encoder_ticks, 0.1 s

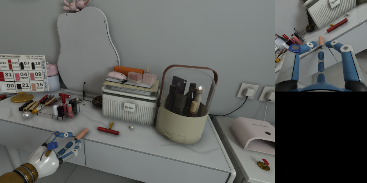R joints 124 118 60 118 -31 23 48, 461 -144 24, 88 46 -10, 16 -49 -86, 29, tips 0 -23 147, 20 11 146, -20 11 147. Torso joints 502. Base. Camera 337 -591 419, 65 66 -39, 74 -67 9
3461,3390,2732,3387,1694,2311,2598,29,0,-23,147,20,11,146,-20,11,147,502,0,0,2048

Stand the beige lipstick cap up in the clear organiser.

3457,3394,2731,3382,1693,2313,2596,29,0,-23,147,20,12,147,-20,12,147,502,0,0,2048
